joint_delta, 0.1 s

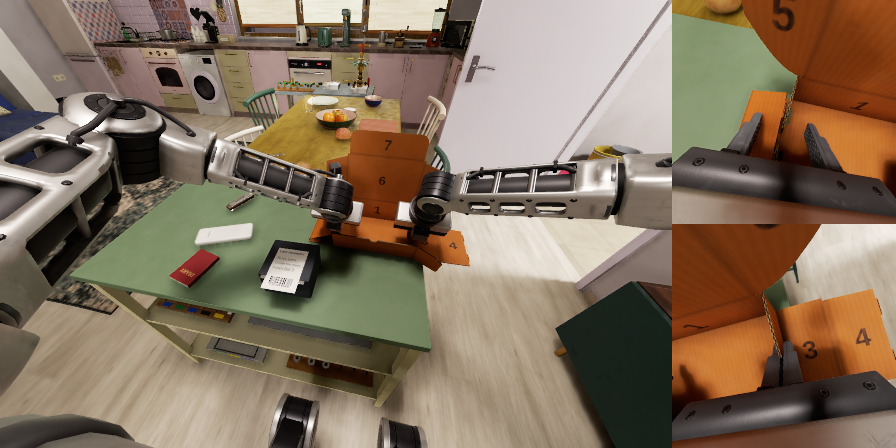R joints 96 22 -118 88 69 -57 80, 558 -101 17, 43 -3 -90, -6 -100 0, 2. L joints 95 22 -118 95 48 -62 91, 564 95 35, 64 7 -77, 1 -100 -8, 60. Torso joints 204. Base. Camera 118 16 430, 72 14 -68, 19 -98 0

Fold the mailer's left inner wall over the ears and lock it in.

R480491493479504508496498 L500495507482533507474500 T499 B500500500
